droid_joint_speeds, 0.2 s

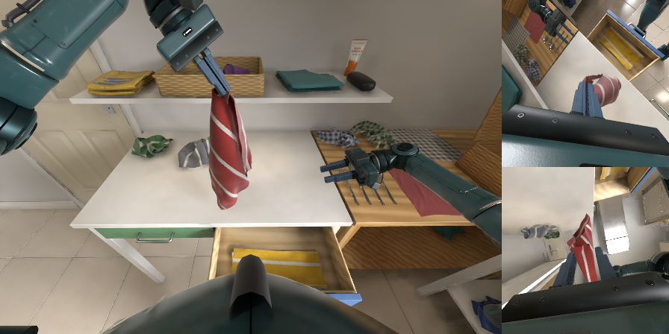R joints 47 52 -51 70 136 -79 -92, 502 -235 1013, -1 94 -34, -100 -1 0, 35. L joints 98 28 -63 78 109 -94 -93, 505 60 1271, 1 -53 -85, -49 74 -46, 2. Torso joints 472. Base. Head 0 43. Camera 112 0 1405, 73 0 -68, 0 -100 0

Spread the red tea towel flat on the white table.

[0.02, -0.05, -0.01, 0.01, -0.03, 0.03, 0.04, 0.68, 0.03, -0.01, -0.04, -0.01, 0.02, 0.01, 0.65, 1.00, 0.000, 0.000, 0.000, 0.00, 0.00, 0.00]
